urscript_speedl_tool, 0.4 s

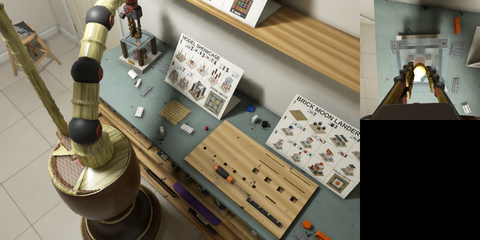R -260 1101 1415, 1 100 -1, 82 -1 -57, 30. Base. Camera 1298, -1 81 59, 100 1 0

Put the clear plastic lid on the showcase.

speedl(in_tool([0.000, 0.001, 0.014, 0.00, 0.00, 0.00]), a=5)
rq_move(220)
set_base([0.000, 0.000, 0.000])
